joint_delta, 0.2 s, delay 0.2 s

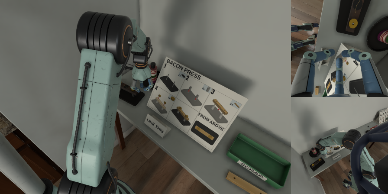R joints -12 26 98 -3 49 40, 488 100 151, -1 -1 -100, 89 -45 0, 19, tips 0 -22 144, 13 7 142, -13 7 142. Torso joints 283. Base. Camera -71 -189 811, 59 29 -76, 43 -90 -1

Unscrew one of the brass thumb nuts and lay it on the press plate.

R444589396493512682523t500493503i512507505m488507505 B500500500
